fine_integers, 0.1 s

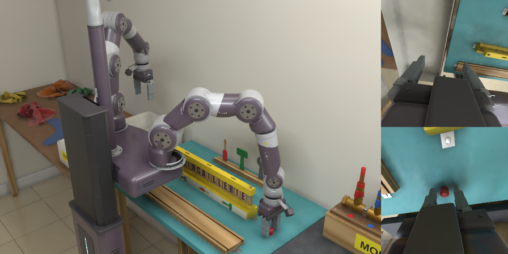R 301 -473 859, 0 1 -100, 100 1 0, 44. L 333 347 1150, 0 0 -100, 0 -100 0, 94. Base. Camera -705 -1256 1860, 58 70 -42, 76 -64 -2
30062,-47251,85869,-22067,-22270,-155,4365,33340,34662,115012,31402,-4,-18,9400,0,0,0

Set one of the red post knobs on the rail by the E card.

30011,-47217,85800,-22078,-22281,-153,365,33347,34666,115009,31397,-4,-10,9400,-1,-2,0
